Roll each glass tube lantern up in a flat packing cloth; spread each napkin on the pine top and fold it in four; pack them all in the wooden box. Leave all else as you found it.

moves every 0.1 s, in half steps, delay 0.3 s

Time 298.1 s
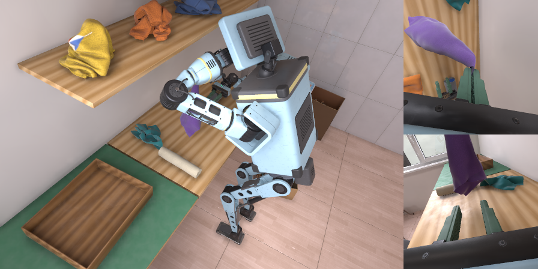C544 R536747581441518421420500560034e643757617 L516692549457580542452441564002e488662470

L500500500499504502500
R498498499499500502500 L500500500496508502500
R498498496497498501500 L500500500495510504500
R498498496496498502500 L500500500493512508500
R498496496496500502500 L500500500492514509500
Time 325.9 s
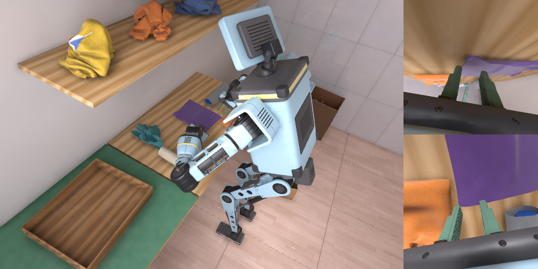C544 R556777590471595508418471549031e629740636 L527776542525563573417476550031e505733425

R491478511490498497500 L489480498492518516500
R486484515493498496500 L489488510495524520500
R484490519 L490494517497528521500
R481492519496500500500 L490494520498528522500
R481492519496500500500 L490496520497530524500e476488539
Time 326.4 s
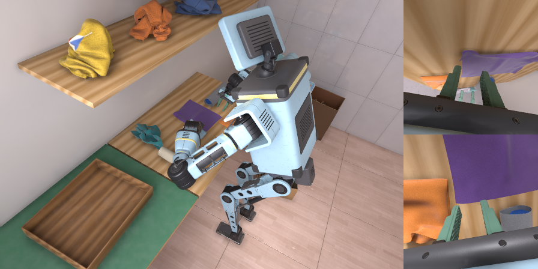C544 R554770592473596499416477550034e629736639 L524770540524570567426469559034e502728426

R483492520497500498500 L490496520496530523500
R483494520497500498500 L488494521496530523500
R482494517496500500500 L488496521497530524500
R482492517496500500500 L488494521497530524500
R481492519497498498500 L489496519498530522500
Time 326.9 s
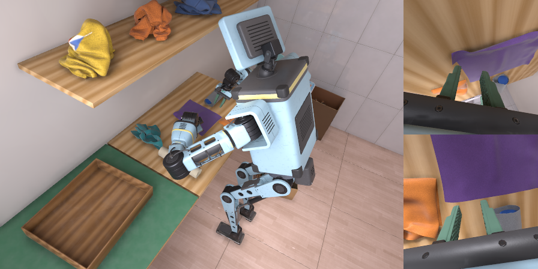C544 R549768598475597495416480551034e627733641 L521769546525578557456457579034e495725438

R481494519497498498500 L488496521498528522500
R484494519497500498500 L488496521496528523500
R484492519497500498500 L488494521496530523500
R481492519496500500500 L488494521497530524500
R481492519496500500500 L488494521497530524500
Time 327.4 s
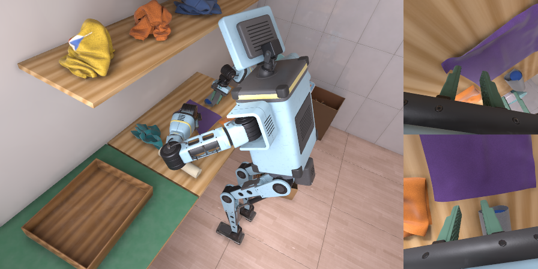C544 R545766603476597492415483551034e625731642 L518768551522584550486452587034e492723446

R484494519497500498500 L488494521497530524500e488478539
R484494519497500498500 L486496520497528521500
R481492519497500498500 L486494520497528521500
R481492519497500498500 L488494521497530524500
R482494517496498500500 L487496522498530522500
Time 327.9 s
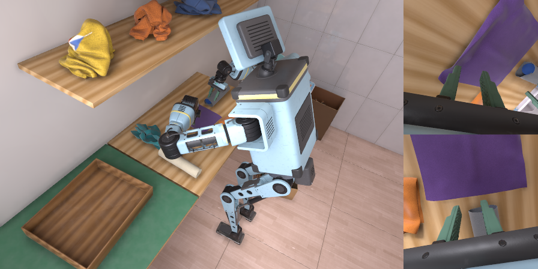C544 R540764608478597488415487551034e622730642 L514766557515590541525457587034e488718459

R482494517 L488500521496530519500
R482496517498500499500 L488500523495534516500
R484500516498500496500 L489502526495536513500
R484502516 L490506524496536511500
R484502516498500499500 L493508524495536509500
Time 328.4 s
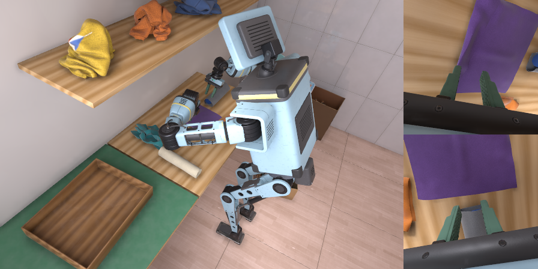C544 R536762613478596485415489551034e620729642 L511765562508593536553466577034e487715467

R484502516 L492508525493536508500e502486539
R485502517498500499500 L491508527493536508500e503484542
R485502517497500498500 L492508525496536507500
R485502514 L490508524496536507500
R482502515498500499500 L490508524495536509500
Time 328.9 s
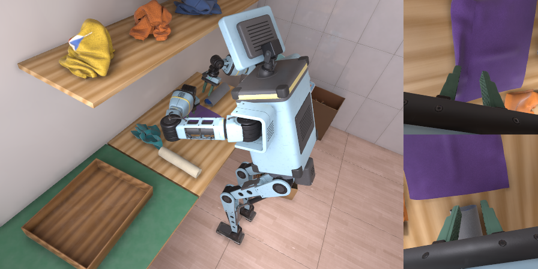C544 R531763617480596483414492551034e616729642 L509767569510596527579475556034e488712477

R484502516499500497500 L490508524493536508500
R485502517 L490508524493536508500
R484502516498500499500 L490508524495536509500
R484502516 L489508526495536509500
R484502516498500499500 L489508526495536509500
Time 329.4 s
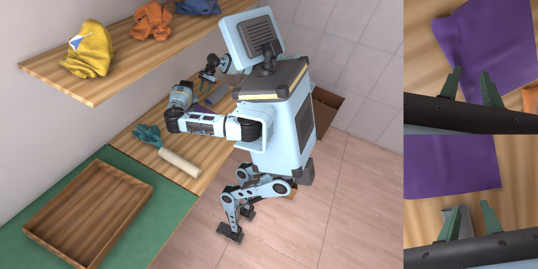C544 R527763622482597481414495551034e612728641 L506769576511598518595484527034e490710488

R484502516497500498500 L490508524495536509500
R485502514 L488508523495536509500
R485502514498500499500 L487508525493536508500
R484502516499502497500 L489508526493536508500
R484502516 L489508526495538509500e525488543
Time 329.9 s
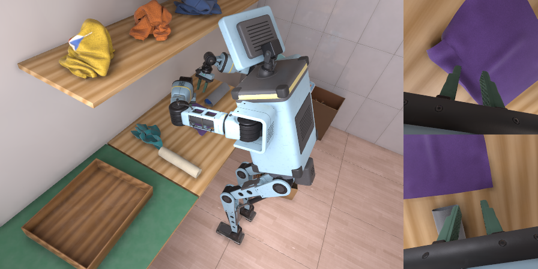C544 R522764626484596478414497551034e607727640 L503772583508599510599492493034e494709500

R484502516498500499500 L487508525495536509500
R485502514 L488506523496532507500
R488502512498500499500 L493506519497528505500
R490500508 L495504513497520505500
R494500506 L497502510498512503500
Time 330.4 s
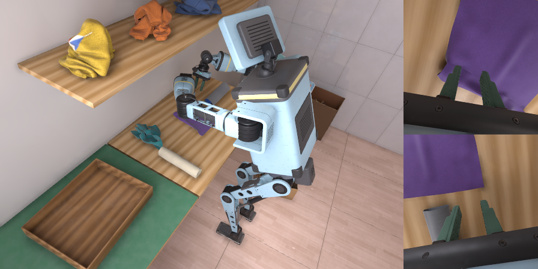C544 R518764630485596477414499551034e603726639 L500774590503600502592498461034e502707511

hold
hold
hold
R500500500 L500506500
L500514500
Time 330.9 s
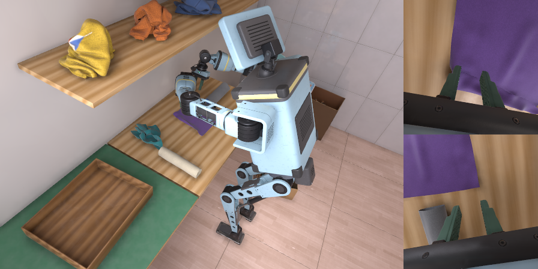C544 R516765632486596476414500551034e600725639 L499774593500600500586500449034e506707517

L501524498
L501530498
L501532498
L501530498
L499522495
L496512491
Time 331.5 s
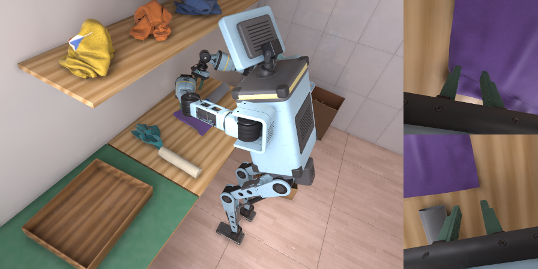C544 R516765632486596477414500551034e600725639 L499779592500600500586500449034e507709517

L489506484
L485502479
L480500474
L480500472
L478500470e476492474
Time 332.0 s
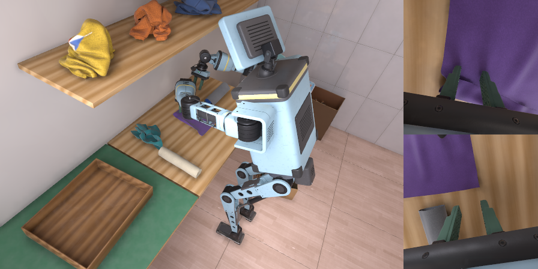C544 R516765632486596476414500551034e600725639 L498784590500600500586500449034e507712515

L478500470
L477500472
L478500470
L478500470
L478500470
